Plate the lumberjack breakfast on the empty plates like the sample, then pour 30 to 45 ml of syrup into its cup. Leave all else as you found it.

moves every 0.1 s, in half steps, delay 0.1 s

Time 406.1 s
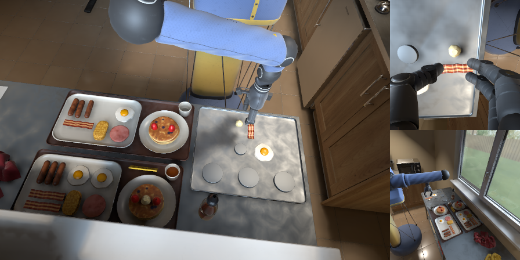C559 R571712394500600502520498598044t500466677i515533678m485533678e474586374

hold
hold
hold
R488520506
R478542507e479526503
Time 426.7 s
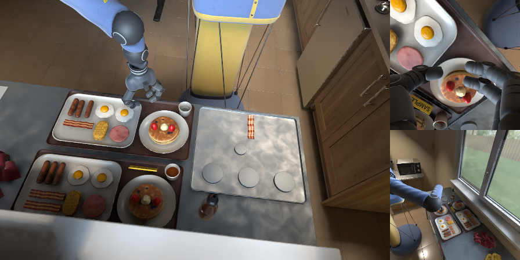C559 R465705401500600501586499551036t500468660i515526660m485526660e376584449

R612498487500520498500e564502400
R609498488500520498500e567502405
R609498490500520498500e570502409
R609496488498520500500e578502409
R611498489500520500500e589506410
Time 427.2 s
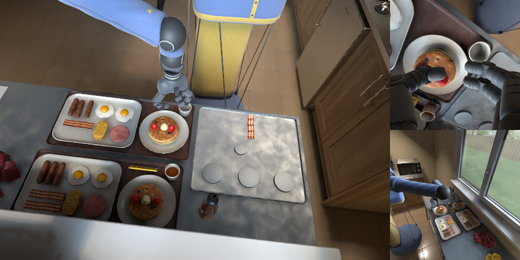C559 R494705398501600501594499535031t500473659i515526660m485526660e396583419

R612498487500520500500e587506415
R612498487500520498500e589506424
R609498488498520498500e589510432
R607498490498518500500e600486433
R607496488498518500500e611466435
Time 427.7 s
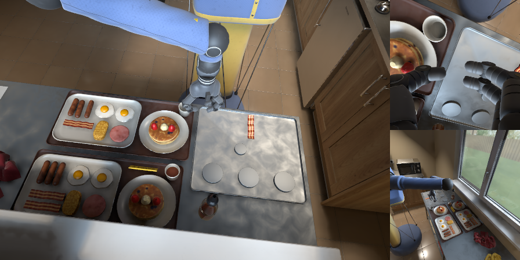C559 R523705394501600501599499517031t500473658i515526660m485526660e422584396

R612496487500518500500e610478441
R611500489500518498500e597502453
R609500488500518498500e596510458
R607504488498516500500
R609506488498516500500
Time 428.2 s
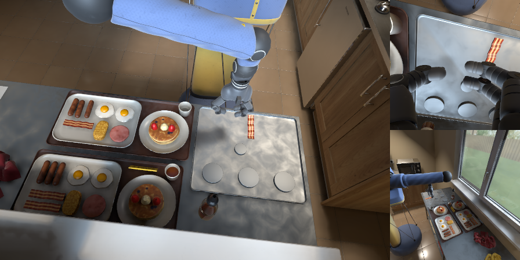C559 R552705390501600501600499501031t500473658i515526660m485526660e452580380

R603516489498514498500
R592526490500512498500e581530480
R567534493498510500500
R540536497498508500500
R516522500
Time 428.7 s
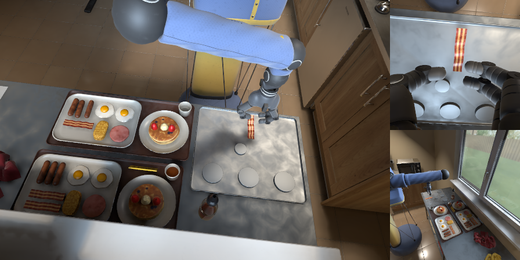C559 R576711387500600501599500488031t500473658i515526660m485526660e477587373

hold
hold
hold
R504516511
R504536517
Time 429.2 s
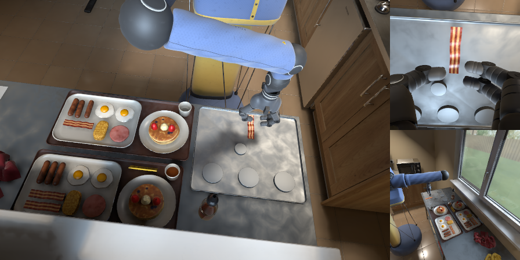C559 R578714387501600500599499486031t500473658i515526660m485526660e479589373

R503556521500498500500
R501566521
R501562515e506548501
R500548508e506532501
R503534505
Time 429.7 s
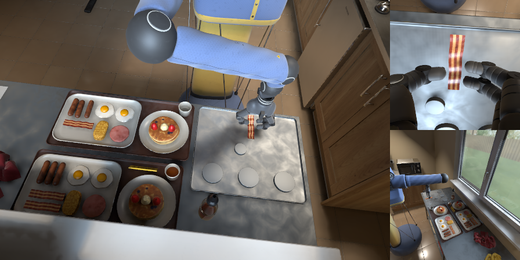C559 R578728391501600500599499487031t500473658i515526660m485526660e481600372

R502526502
R502514500
hold
hold
R502500502t500500501
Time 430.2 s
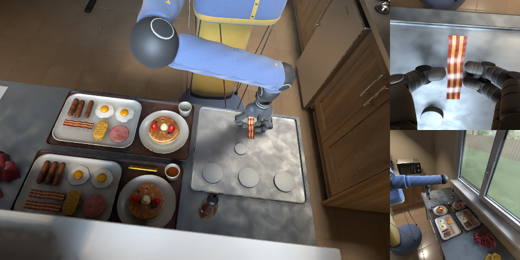C559 R579734391501600500599499487030t500473658i515525660m485525660e482604373

R502498502t500503501i500496501m500496501
Rt500509500
R502502502t500504500i500495500m500495500
Rt500503500i500495500m500495500
Rt500502500i500495500m500495500
hold
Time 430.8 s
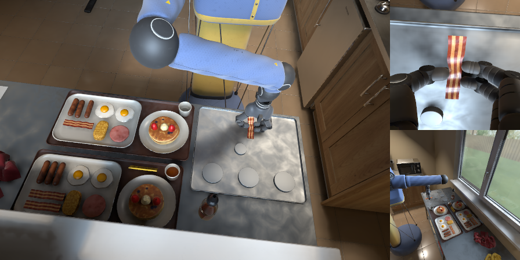C559 R579734391501600500599499487019t500479658i515520660m485520660e482604373

Rt500499500i500499500m500500501
Rt500500499i500498499m500498499
R500500500t500502499i500497499m500497499
R500486500
R500470502t500503499
R502448502i500497499m500498499
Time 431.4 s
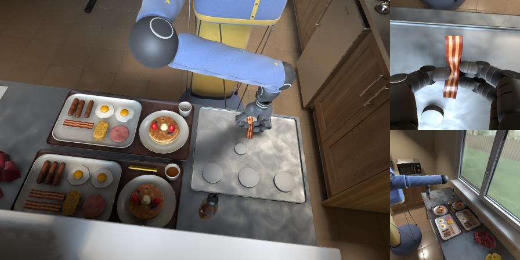C559 R578732391501600500599499487013t500480658i515516659m485516659e482604373

R503438503t500502500m500498500
R504454501t500502500
Rm500498500
Ri500499500
Rm500499500
